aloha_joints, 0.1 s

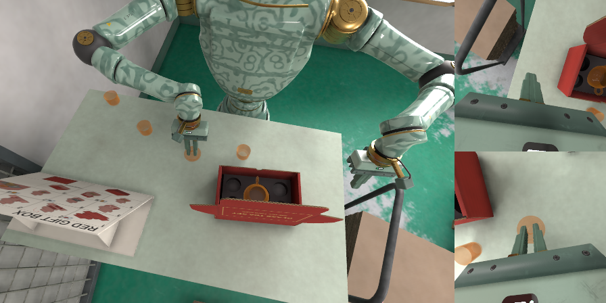R joints 92 39 -103 123 82 -88 107, 451 -129 69, 33 6 -94, 16 -99 0, 12. L joints 67 73 -55 115 106 -106 80, 474 385 157, 26 4 -96, 14 -99 0, 0. Torso joints 307. Base. Camera 754 41 771, -43 -7 -90, -22 97 4
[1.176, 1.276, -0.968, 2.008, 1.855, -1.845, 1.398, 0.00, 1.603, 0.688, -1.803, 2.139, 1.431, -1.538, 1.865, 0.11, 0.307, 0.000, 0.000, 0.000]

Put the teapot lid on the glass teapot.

[1.176, 1.276, -0.968, 2.007, 1.855, -1.844, 1.397, 0.00, 1.621, 0.667, -1.796, 2.133, 1.459, -1.551, 1.876, 0.00, 0.307, 0.000, 0.000, 0.000]
